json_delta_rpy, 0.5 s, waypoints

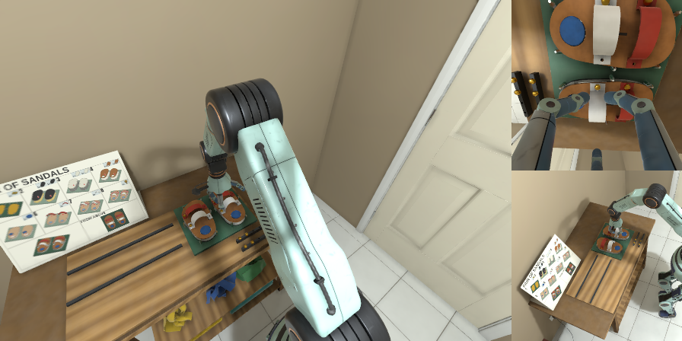R 461 -216 101, -1 0 -100, 70 -71 0, 80, tips 0 -21 147, 18 10 147, -88 51 135. Base. Camera 23 143 737, 46 -61 -65, -80 -60 0

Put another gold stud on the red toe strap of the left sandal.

{"arm": {"position": {"x": -23.7, "y": 4.9, "z": 11.0}, "rotation": {"roll": 0.4, "pitch": -0.1, "yaw": 34.1}, "index": {"index_x": -0.1, "index_y": -0.2, "index_z": 0.0}, "middle": {"middle_x": -0.2, "middle_y": 0.2, "middle_z": -0.2}}, "base": {"forward": -0.1, "left": 0.0, "turn_left": 0.0}}
